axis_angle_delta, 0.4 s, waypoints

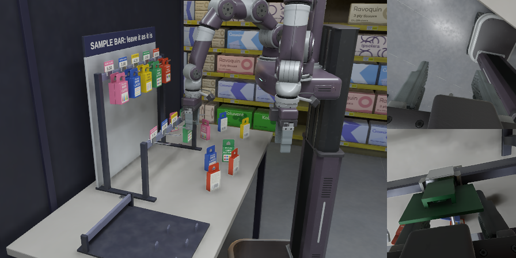R 418 12 986, 0 0 -100, -35 -94 0, 66. L 136 420 1069, 0 0 -100, 0 -100 0, 66. Base. Camera 403 1412 1480, 1 -94 -35, -100 -1 1

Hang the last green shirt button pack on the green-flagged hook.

right position: -5.3 2.2 -0.5; rotation: 0.01 0.00 -1.00 21.7
left position: -0.1 0.0 0.0; rotation: 0.68 -0.73 0.01 0.1
base: 0.0 0.0 0.0
